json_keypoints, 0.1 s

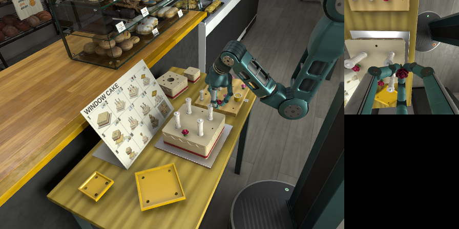R 357 -112 166, -4 5 -100, -58 82 6, 11, tips 0 -12 152, 11 6 152, -13 8 152. Base. Camera 442 666 782, 10 -75 -65, -100 -7 -7
{"arm": {"points": [361.4, -117.9, 286.2, 365.4, -124.9, 165.5, 347.8, -100.0, 167.4], "thumb": [0.0, -12.5, 151.9], "index": [11.1, 6.4, 152.5], "middle": [-13.4, 7.7, 152.0]}, "base": [0.0, 0.0, 0.000]}

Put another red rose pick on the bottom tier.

{"arm": {"points": [379.1, -88.9, 265.3, 379.5, -89.2, 144.9, 367.2, -73.5, 146.5], "thumb": [0.0, -4.9, 148.5], "index": [-0.1, -0.1, 146.1], "middle": [-2.5, 1.6, 146.4]}}
